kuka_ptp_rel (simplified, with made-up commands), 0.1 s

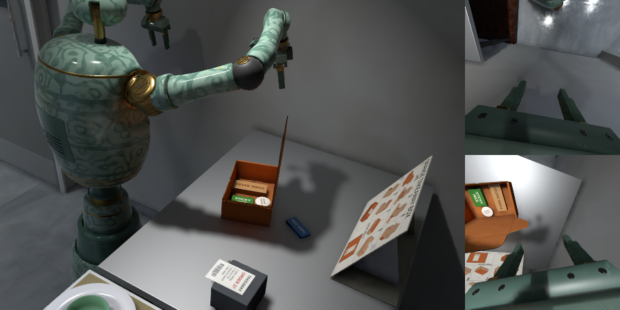R joints 134 58 -112 88 138 -114 115, 507 -397 389, 22 -7 -97, 75 65 13, 79. L joints 127 48 -104 105 137 -106 99, 475 230 349, 20 0 -98, -16 99 -3, 64. Torso joints 387. Base. Camera -687 -1223 980, 64 55 -54, 68 -73 6

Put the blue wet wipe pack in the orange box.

R: PTP_REL {A1 -1.35, A2 2.18, A3 -0.17, A4 -1.11, A5 -1.83, A6 0.97, A7 -1.24}
L: PTP_REL {A1 0.03, A2 -0.13, A3 -0.01, A4 -0.01, A5 0.03, A6 0.00, A7 0.10}
